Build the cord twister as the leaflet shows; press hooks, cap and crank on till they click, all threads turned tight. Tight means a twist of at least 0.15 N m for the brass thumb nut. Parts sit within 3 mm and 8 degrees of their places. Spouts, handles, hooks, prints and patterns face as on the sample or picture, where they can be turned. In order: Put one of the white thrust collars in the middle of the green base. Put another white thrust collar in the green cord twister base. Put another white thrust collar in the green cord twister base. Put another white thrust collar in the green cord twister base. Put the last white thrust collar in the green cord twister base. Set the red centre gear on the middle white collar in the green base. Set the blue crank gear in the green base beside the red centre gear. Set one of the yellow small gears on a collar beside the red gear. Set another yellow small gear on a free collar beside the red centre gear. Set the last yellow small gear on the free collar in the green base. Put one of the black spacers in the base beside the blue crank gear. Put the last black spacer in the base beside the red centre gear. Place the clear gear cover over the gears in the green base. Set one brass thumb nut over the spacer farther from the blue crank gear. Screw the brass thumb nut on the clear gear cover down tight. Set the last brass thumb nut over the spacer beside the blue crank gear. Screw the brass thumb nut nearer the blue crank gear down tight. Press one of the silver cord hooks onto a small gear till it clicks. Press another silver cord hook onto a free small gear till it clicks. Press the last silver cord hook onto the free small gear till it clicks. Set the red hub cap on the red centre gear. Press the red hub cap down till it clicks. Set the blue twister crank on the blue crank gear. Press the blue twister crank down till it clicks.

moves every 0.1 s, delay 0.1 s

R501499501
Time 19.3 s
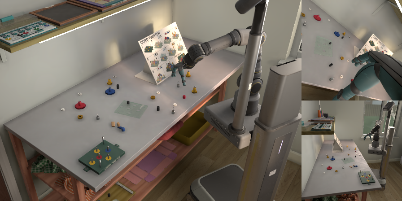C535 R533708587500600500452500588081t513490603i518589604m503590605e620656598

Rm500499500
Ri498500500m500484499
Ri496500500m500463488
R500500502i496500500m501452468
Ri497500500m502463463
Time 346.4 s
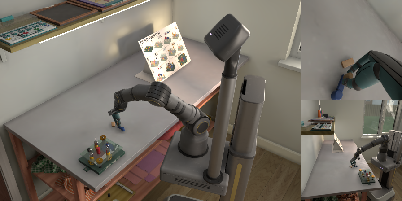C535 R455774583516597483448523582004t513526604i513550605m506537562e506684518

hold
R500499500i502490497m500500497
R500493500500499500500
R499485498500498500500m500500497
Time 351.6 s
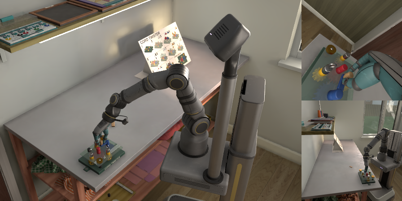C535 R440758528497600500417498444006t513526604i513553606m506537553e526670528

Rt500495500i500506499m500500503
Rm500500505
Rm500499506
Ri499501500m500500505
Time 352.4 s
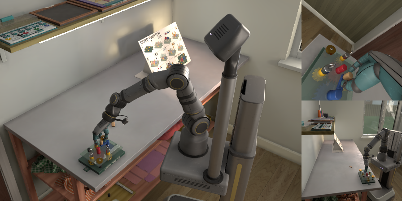C535 R440756528497600500417498444014t513521604i513558605m506536561e527669529

R514485516499500498500
R516492518
R513499516499500498500
R508505510
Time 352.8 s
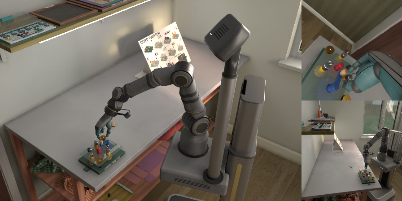C535 R445751532499600500417499444014t513521604i513558605m505536562e532667531

R503510505
R500513502
R500513501
R500513501
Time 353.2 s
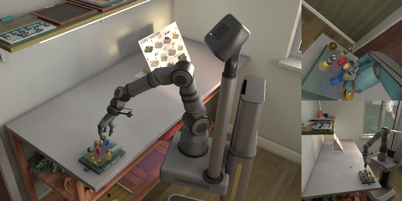C535 R446754534500600500417500444014t513521604i513558605m505536562e530668531

R500510500500503500500
R500506500500509500500
R500502500500519500500
R500500500500529500500
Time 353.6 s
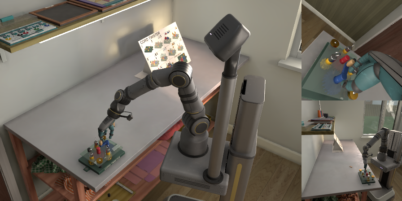C535 R446758534500600500414500449014t513521604i513558605m505536562e530668531

R500500500500535499500
R500500501501537499500
R500500501501535500500
R499499500500530501500
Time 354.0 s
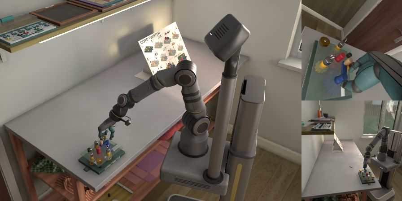C535 R446758534502600500401502485014t513521604i513558605m505536562e536666530

R498499500500523502500e504500486
hold
R499499501500506500500
hold
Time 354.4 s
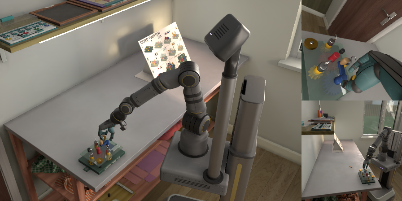C535 R446758534500600500400500510014t513521604i513558605m505536562e537666527

hold
R500500500
Rt500501500
Rt500504500i500496500
hold
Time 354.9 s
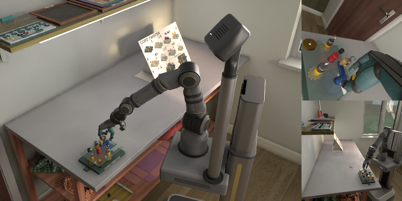C535 R446758534500600500401500511012t513522604i513558605m505536562e537667527

Rt500504500i500496500
Rt499503500i500496500
Rt499503500i500496500
Rt500503500i501496500
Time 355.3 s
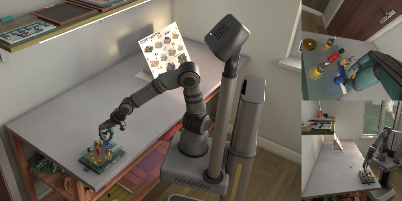C535 R446758534500600500401500511005t512527604i513552605m505536562e537667527

Rt500504500i500495500
Rt500504500i500495500
Rt500504500i500495500
Rt500504500i501495500
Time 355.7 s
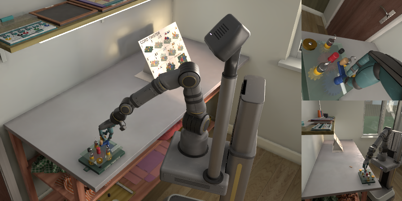C535 R446758534500600500401500511000t513531604i513547606m505536562e537667527

Rt500504500i501495500
Rt500504500
Rt500504500
R500500500500500501500t500503499i500495498
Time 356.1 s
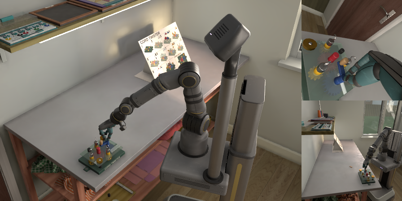C535 R446758534500600500401500511000t513534605i514544606m505536562e537667527

R500503500t501506498i501492497m501500498
R500506500t501504498i501494498m501500497
R500509501
R500511501t501505498i501494498m500500498
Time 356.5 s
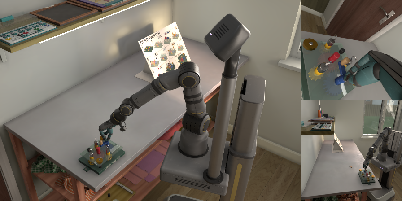C535 R446758534499600500401499511000t513534604i514543605m506536559e536667526

R500514501m500500498
R500516500t500506499i501494498m500500498
R500517500m500500498
Rm500500498
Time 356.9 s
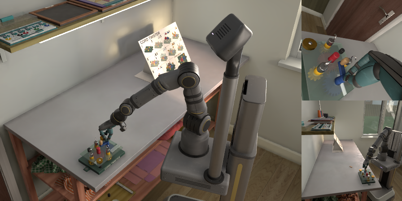C535 R446759534499600499401499511000t513533605i514542605m506537557e535667526

R497502501500500500500t500507498
hold
hold
hold
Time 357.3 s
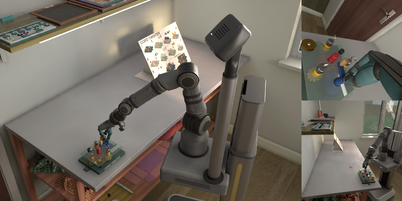C535 R445758534500600499401500511000t513531605i515540605m506537556e535667526

Rt500509498i500497499
R500502501
R500501501m500500501
R500501501t500508498i500498499
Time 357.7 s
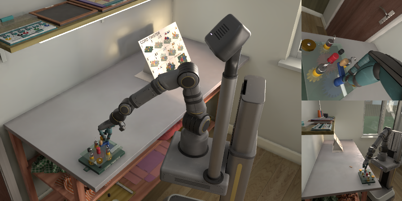C535 R445758534499600499401499511000t513531605i514540605m506537556e535667527

R500500501t500507498m500500502
R501499501t500506499i500499500m500500503
Rt500504499i500502501m500500503
Rt500504499m500500503
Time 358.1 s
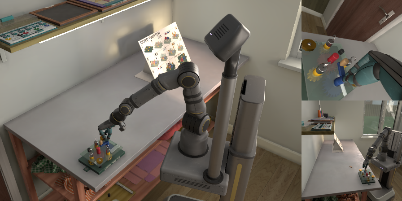C535 R445758534499600499401499511000t513532605i514542605m506536559e536667527

Rt500506498i500499499
R499500500t500507498i501496498
Ri501495498m500500499
Rt500503499i500498499
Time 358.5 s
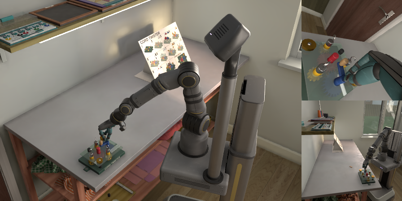C535 R445758534499600499401499511000t512535605i514543605m506536561e536667527

Rt500492500i499508501m499500500
Rt500479500i498521501m500500502
Rt500476500i499524500
Rm500500502
